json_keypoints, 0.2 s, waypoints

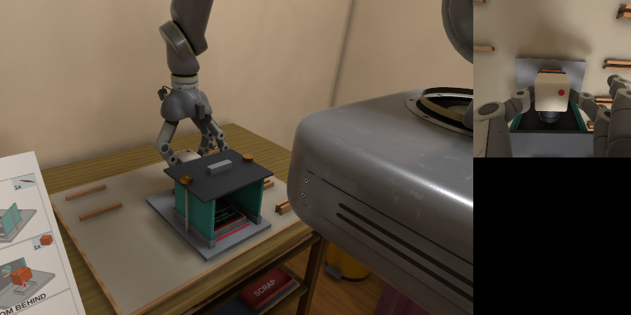R 612 1 129, -1 -2 -100, 7 -100 2, 48, tips 0 -38 175, 30 100 174, 0 34 177, -30 94 176. Base. Camera -20 363 504, 69 -57 -45, -61 -79 7
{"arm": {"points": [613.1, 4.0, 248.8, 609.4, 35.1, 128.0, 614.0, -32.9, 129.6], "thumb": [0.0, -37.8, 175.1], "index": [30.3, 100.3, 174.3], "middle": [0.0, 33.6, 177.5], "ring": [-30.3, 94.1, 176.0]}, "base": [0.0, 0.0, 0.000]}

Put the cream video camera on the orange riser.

{"arm": {"points": [609.6, 3.6, 242.6, 605.9, 27.9, 122.1, 609.5, -25.6, 123.2], "thumb": [0.0, -13.4, 168.1], "index": [30.3, 99.9, 174.6], "middle": [0.0, -2.6, 164.4], "ring": [-30.3, 94.3, 175.9]}}
